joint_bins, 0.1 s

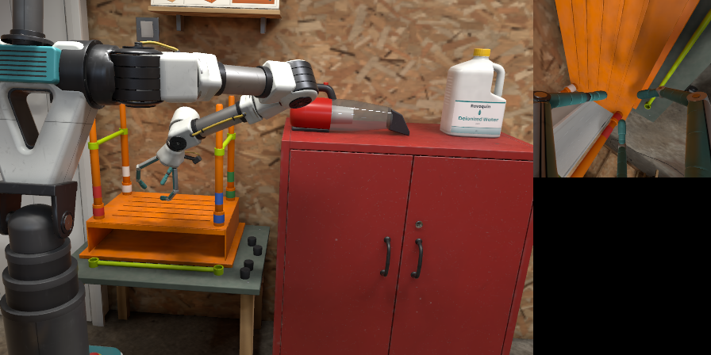R joints 101 58 -124 133 39 -39 -73, 547 -80 693, 34 43 -84, -94 24 -26, 61, tips 0 -37 186, 32 18 186, -32 18 186. Torso joints 205. Base. Camera -821 -519 1154, 96 6 -28, 7 -100 3

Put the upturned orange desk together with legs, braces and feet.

115 129 130 127 106 125 132 90 128 128 128 128 128 128 128 128 128 128 128 128 128
